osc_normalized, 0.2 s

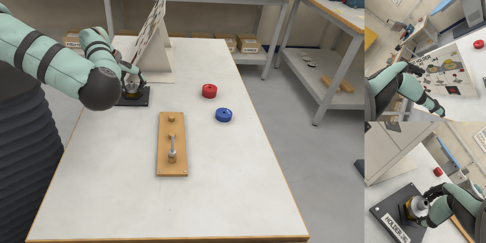R 410 -245 41, 0 0 -100, 84 -54 0, 35, tips 4 15 103, 21 65 105, 5 61 104. L 459 -84 333, 0 0 -100, -100 0 0, 81, tips 13 10 103, 18 -89 104, 3 -90 105. Base. Camera 20 -908 525, 54 55 -64, 74 -67 5

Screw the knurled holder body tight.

[0.000, 0.001, 0.000, 0.001, -0.002, -0.114, 0.57, -0.064, -0.026, 0.011, 0.009, 0.011, 0.006, 0.000, 0.000, 0.000, -0.003, 0.000, 0.001, 0.000, 0.000, 0.000, -1.00, 0.000, 0.000, 0.000, 0.000, 0.000, 0.000, 0.000, 0.000, 0.000, 0.000, 0.000, 0.000]
